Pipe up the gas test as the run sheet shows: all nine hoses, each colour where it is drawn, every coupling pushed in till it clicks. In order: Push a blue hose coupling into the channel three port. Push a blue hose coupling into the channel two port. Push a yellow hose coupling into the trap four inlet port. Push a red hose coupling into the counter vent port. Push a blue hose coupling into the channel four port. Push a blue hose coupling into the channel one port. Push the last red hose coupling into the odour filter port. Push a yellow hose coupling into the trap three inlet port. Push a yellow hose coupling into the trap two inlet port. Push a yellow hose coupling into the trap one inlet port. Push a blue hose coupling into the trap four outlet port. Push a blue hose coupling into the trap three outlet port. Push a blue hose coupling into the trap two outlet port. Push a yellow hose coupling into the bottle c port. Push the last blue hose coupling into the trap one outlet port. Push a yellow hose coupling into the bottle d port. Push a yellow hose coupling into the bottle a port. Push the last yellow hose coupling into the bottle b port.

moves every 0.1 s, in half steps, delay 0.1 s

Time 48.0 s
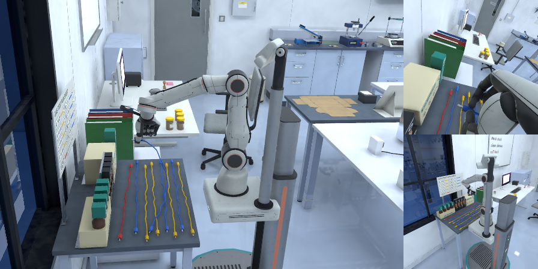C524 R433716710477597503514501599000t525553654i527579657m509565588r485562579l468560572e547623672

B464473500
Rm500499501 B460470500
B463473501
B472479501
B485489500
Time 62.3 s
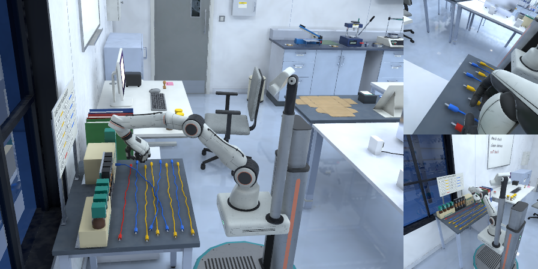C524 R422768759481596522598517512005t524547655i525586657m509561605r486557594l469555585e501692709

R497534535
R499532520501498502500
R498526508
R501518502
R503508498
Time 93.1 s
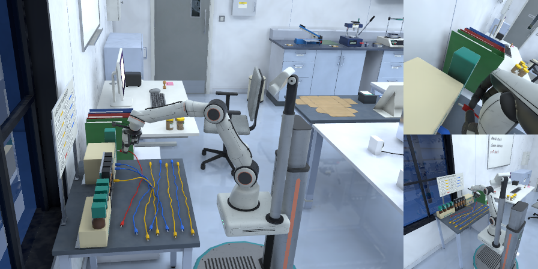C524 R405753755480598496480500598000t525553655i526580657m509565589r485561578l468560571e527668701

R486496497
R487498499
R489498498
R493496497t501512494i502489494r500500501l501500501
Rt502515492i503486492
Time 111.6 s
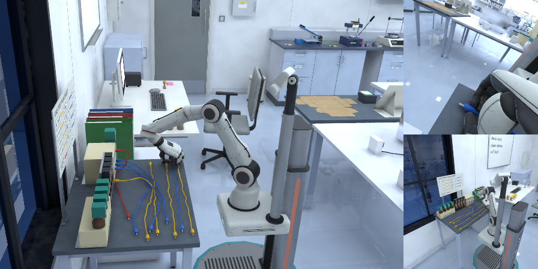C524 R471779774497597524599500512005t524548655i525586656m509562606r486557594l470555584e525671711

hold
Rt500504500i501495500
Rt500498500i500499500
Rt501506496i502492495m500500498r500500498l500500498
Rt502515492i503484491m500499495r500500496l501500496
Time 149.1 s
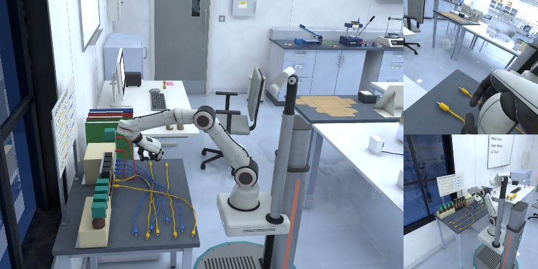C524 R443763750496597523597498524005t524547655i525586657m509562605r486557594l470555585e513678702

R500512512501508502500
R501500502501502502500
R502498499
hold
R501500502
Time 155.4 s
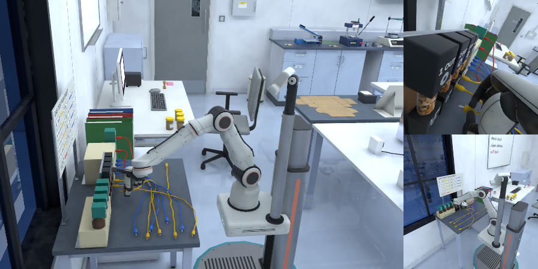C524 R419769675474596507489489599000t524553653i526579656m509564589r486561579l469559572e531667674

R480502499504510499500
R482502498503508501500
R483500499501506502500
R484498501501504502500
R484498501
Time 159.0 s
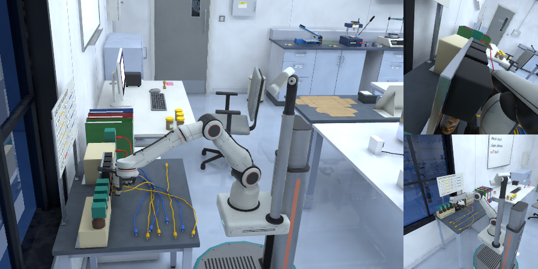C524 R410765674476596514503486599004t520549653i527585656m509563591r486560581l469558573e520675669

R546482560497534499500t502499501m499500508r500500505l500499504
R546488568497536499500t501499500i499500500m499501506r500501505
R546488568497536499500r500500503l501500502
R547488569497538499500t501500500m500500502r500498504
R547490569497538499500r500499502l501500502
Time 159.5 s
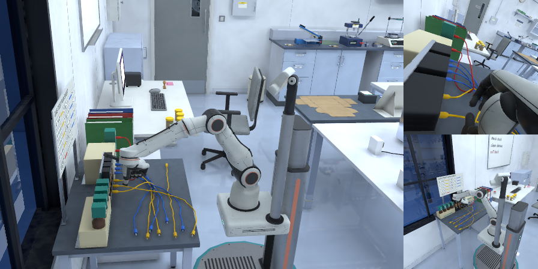C524 R423760689479596517531490594005t523548654i525586657m509562604r486559591l469556580e524671675

R547492569497536499500r500499502l500500503
R546494568497536499500r500500501
R548498567499536498500
R547502569500538500500
R546504568498536501500
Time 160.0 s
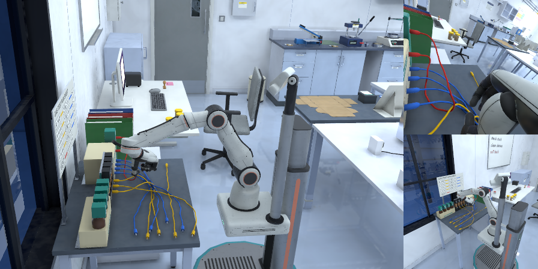C524 R436758707485597520561493579005t524548654i525586657m509561605r486557594l469556584e526668682

R547506569498536501500
R549508568498536501500
R548510567498536501500
R545512566498536501500
R545516566498536501500
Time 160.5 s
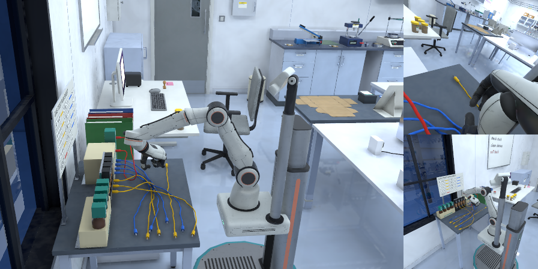C524 R447760724489597522582496557005t524548654i525586657m509561605r486557594l469556584e528667690

R545516566501536502500
R545516566501536502500
R546516563499534503500
R543516558498530501500
R532512546500524500500
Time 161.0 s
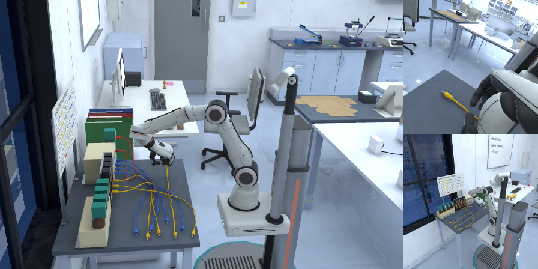C524 R460765742495597524596499527005t524548654i525586657m509561605r486557594l469556584e528667698

R521506529500516500500
R511502514501508502500
hold
hold
hold
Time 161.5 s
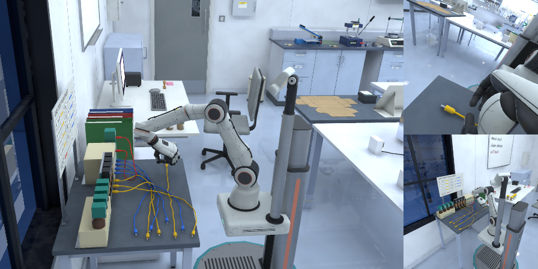C524 R466767751497597524599501510005t524548654i525586657m509561605r486557594l469556584e528668702

hold
hold
R502498499
Ri501500500
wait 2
R500508514i499500500
R498520530
R497528543499500498500
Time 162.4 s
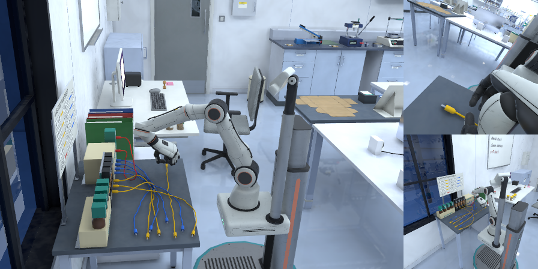C524 R466768752497597524599500511005t524548654i526586657m509562605r486557594l469556584e528668702

R498532544
R498532534
R501532521
R501524509
R501520502
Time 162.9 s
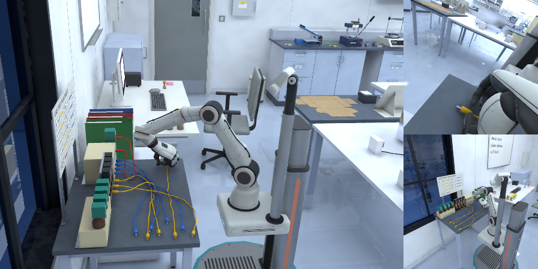C524 R465777761498597524599499511005t524548654i525586657m509562605r486557594l469556584e522672707

hold
R502502499
R502500499
hold
Rt500502500i500497500
Rt500504500i500495500
hold
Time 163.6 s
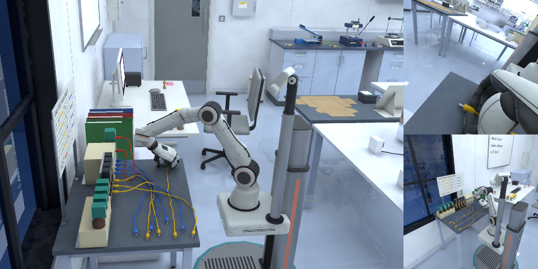C524 R465780762498597524599500511005t524548654i525586656m509562605r486557594l469556584e521673707

Rt500503500i501495500
Rt501502499i501496498r500500499
Rt501511495i502489494m500500496r500500496l501500497
Rt503519490i504482489l501501496
Rt503520489i504481488m500500495r500500496
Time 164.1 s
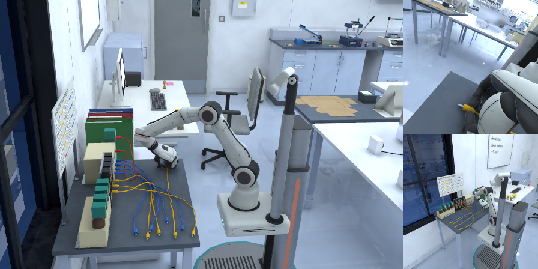C524 R465780761498597524599500511000t525552654i526581656m509561604r486557592l469556583e521673707

R502494499t503521489i499480488m500500495r500500496l501501497
R501478497t503518491i496485492m500500496r500500496l501501497
R496458493500496500500t504514494i501487494m500500496r500501496l500501497
R480440480500488500500t504510496i502491496m500500496r500501496l500501497
R462432463502478499500m500500496r499501496l500501497
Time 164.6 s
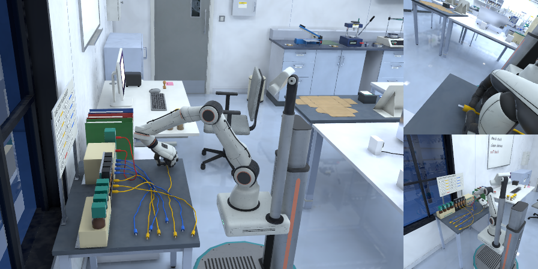C524 R464775761497597524599500512000t523553654i526580656m509562596r486557586l470558578e523672706

R450428449502470499500t503513494i502488494m500500496r499501496l500501497
R447432441501466497500t503515492i502486492m500501497l500501497
R449436436501462497500t503517491i502484491m500501497r500502498
R452442433502462499500t504519490i503482489m500502498
R459446429502462499500t504521489i504480488r500502499
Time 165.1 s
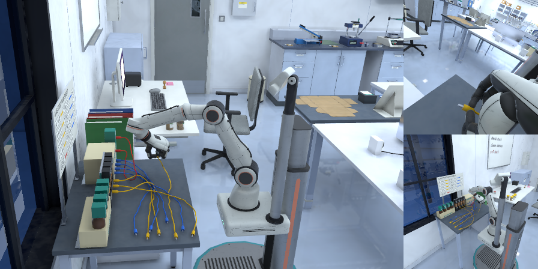C524 R453759749493597523593498536000t525553654i527580656m509562590r486559581l469560573e526669698

R466452429502464499500
R474460426502464499500t504522488i504479488
R479470423502464499500
R488478419502464499500
R498488416502462499500
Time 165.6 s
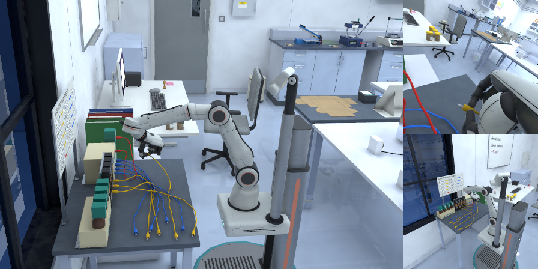C524 R441745727487597521573495569000t525554654i527580656m509564589r486561580l469560572e531666689

R508502409500462500500
R511514407500464500500
R508526409502464499500
R499534410502464499500
R488540412500464500500
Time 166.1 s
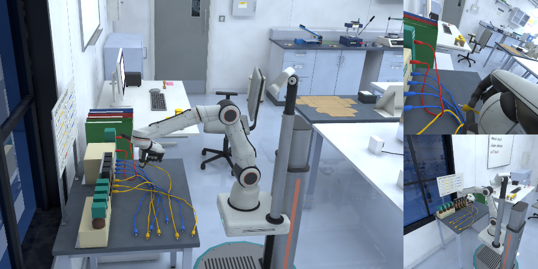C524 R441746705482597518547493588000t525554654i528580656m509564589r486561580l469560572e540662683

R485544414500464500500
R480548415500462500500
R474550416498462501500
R473552418498464501500
R470548421500466500500
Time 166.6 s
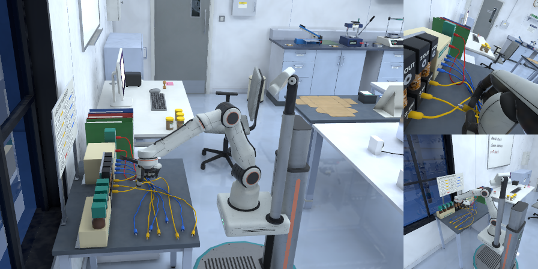C524 R436760678477597512511490599000t525554654i528580656m509564589r486561580l469560572e539663676

R460538435498472501500
R449524454498480501500
R448512474498488501500
R457504490
R476498499
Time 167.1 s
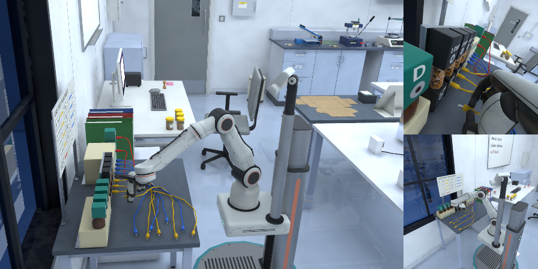C524 R424769661476597508488489599000t525554654i528580656m509564589r486561580l469560572e531668669

Rt505520489i503481489r499501499
R499496506t504518490i502483490l500500499
R501498504t504514493i503487493m500501498r499502498
Rt503510496i502491496l500500499
Rm500500499r500500499
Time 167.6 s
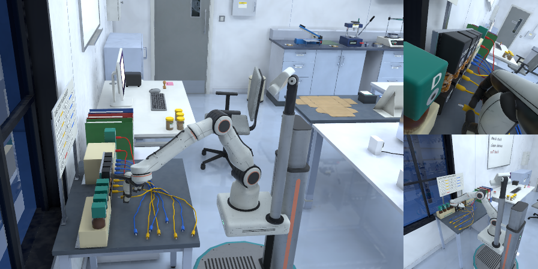C524 R421769661475597507488489599000t525553654i526580656m509564589r485561579l469560572e529669669

Rm500500501l501500500
R502496503
hold
hold
R501498502
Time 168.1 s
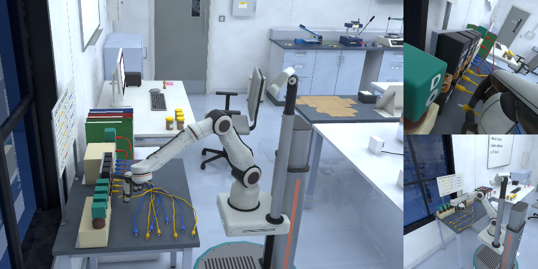C524 R421769661475597507488490599000t525553654i526580657m509565588r485561578l468560571e530669669

hold
hold
R488500500499502498500
R476500499499502496500
R475500497
R480500499t503512494i502489494m500499501r500500501l501499501
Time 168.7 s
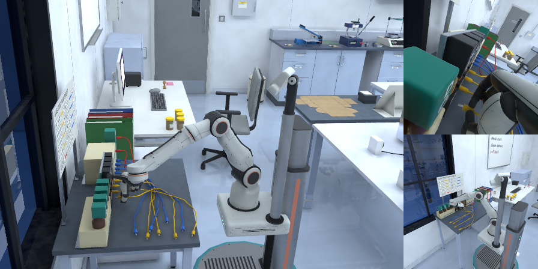C524 R418770661477597507489490599000t525553654i526580657m509565588r485561578l468560571e527671668

R484500501500502500500
R486498500
R486498500i501489494
R488498500
R493496500
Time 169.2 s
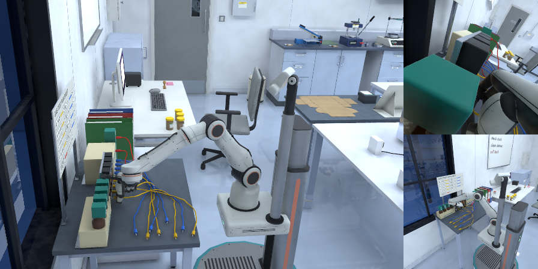C524 R413770661478597508490490599000t526553654i526580657m509564589r486561579l469559572e522674666

R496496501t503514494i502487493
Rt503516492i503485491
Rt504518491i504483490
Rt504520489i504481488
Rt504521488i501478486
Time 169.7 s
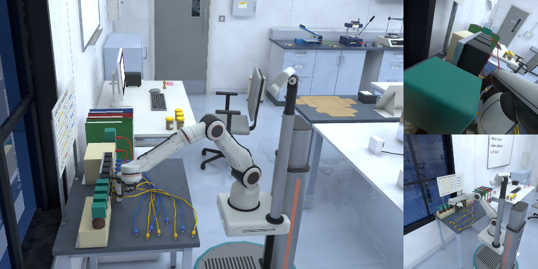C524 R412770661478597508490490599000t526554654i529580657m509564589r486561579l469559572e522675666

Ri498477485
Ri502479487
Rt505517491i503484491m500501499r500501499l500501499
Rt505514493i502486493
Rt504512494i500487493
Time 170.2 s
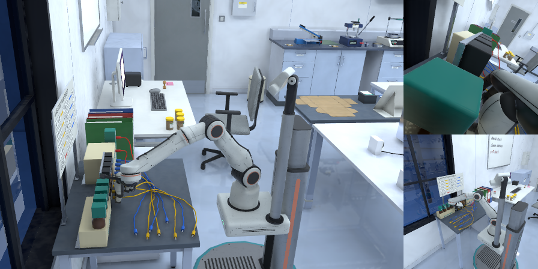C524 R412770661478597508490490599000t526554654i530580657m509565588r486562579l468560572e522675666

R497498499500502500500t503514493i499486492
R493498500500508500500t503510495i501491495
R488498500500512500500
R484498498500514500500t505513493i502488493l501500501
R482498498500510500500t505515492i503486492m500499501r500499500
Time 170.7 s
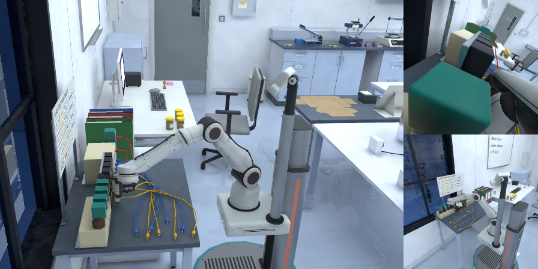C524 R411770660478597509495490599000t524553654i526580657m509565588r486562579l468560571e519677665

R480498499500506500500t505518491i503483491
R478498500t506520490i504481489
R478498500t504521488i505478486
R481496500
hold
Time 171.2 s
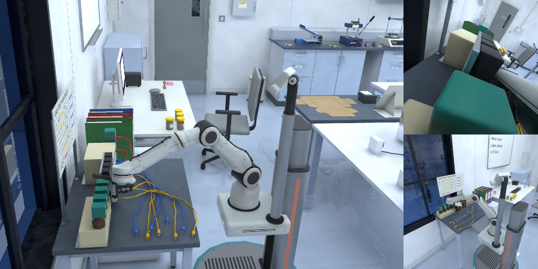C524 R408770660479597510501490599000t523554654i526580657m509564589r486561579l469560572e515681663

hold
hold
R496498501t505519490i505480488
R501498502t502509496i502490495
R503496501t500499500i500500501
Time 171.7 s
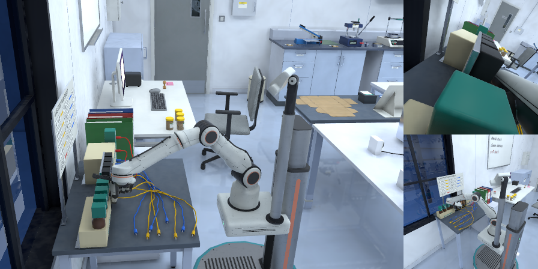C524 R408770660479597510501490599000t522554654i526580657m509564589r486561579l469560572e515681663

R506494501i500501500
R507488500t500498500i500502500
R513480498500500500500t500498500i500502499
R524468494498492501500t500496500i499504500
R534462490498484501500t501497500i500504500m500499505r500498503l501498503
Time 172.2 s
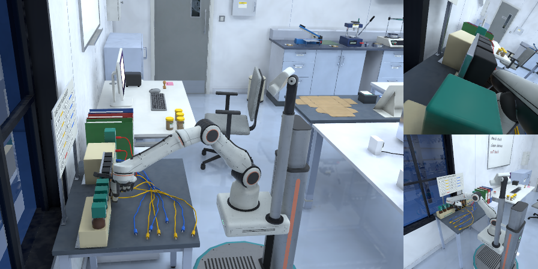C524 R410767659479597510500490599001t522551654i526583657m509564589r486561579l469560572e517679664

R536476486498476501500t502497500m500499508r500498505l500499505
R535494480498468501500i500500499m500500508r500496507l500498505
R534502478497464499500m500500508r500498508l502496505
R534500478497462499500m500500503r500499506l502497505
R534500478497464499500t500500501m500500503r500501505l501498504
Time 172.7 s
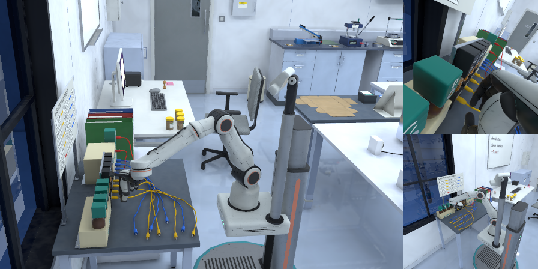C524 R419763653476597502472492596005t524548654i525586657m509563600r486557589l470555579e531669668

R535500477497464499500m500500503r500500503
R534500478497462499500r500500503l500500502
R531500478497462499500m500500503l500501502
R528500477497464499500
R526500478497464499500m500500502
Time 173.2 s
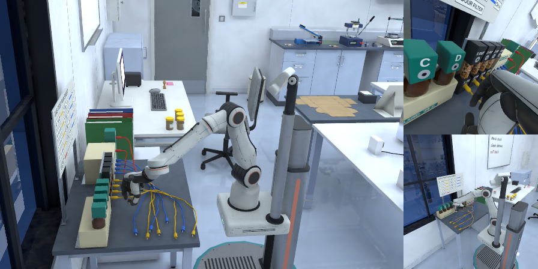C524 R427764646478597492441493580005t524548655i525586657m509562604r486557594l470555584e544662675

R524500478497464499500
R521500477496462498500
R518500476496462498500
R516500477497464499500
R514500477497464499500
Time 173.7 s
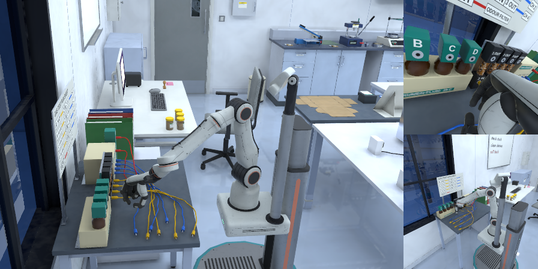C524 R433765638484597484416495555005t524548655i525586657m509562605r486557594l470555584e553659681

R510500475496464498500
R507500474496464498500
R507502474496462498500
R505502475496462498500
R503500475497464499500
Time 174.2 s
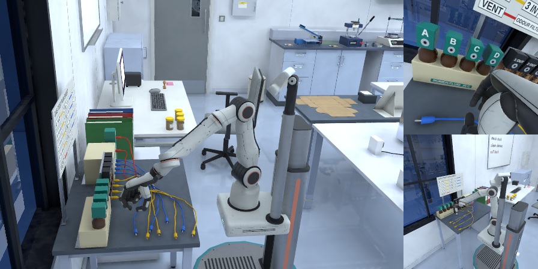C524 R436766631492597478403497526005t524548655i525586657m509562605r486557594l470555584e556658683

R501500476497466499500
R502500477499468498500
R501500480498470497500
R502500477498470497500
R501500480497472499500
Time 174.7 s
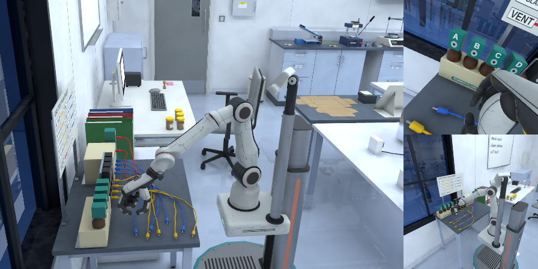C524 R437767623502597477400500491005t524548655i525586657m509562605r486557594l470555584e554658683

R502500484497478499500
R502498489497486499500
hold
hold
hold
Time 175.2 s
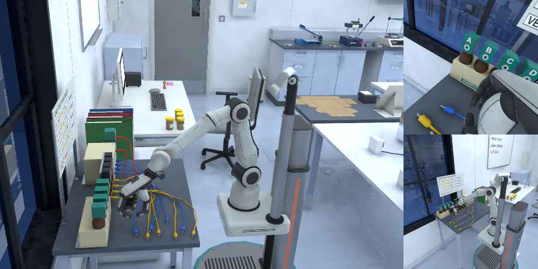C524 R437767620505597477403500477005t524548655i525586657m509562605r486557594l470555584e551659683

R503508486499498498500
R508520471
R512530459
R512532456
R509532466498498501500
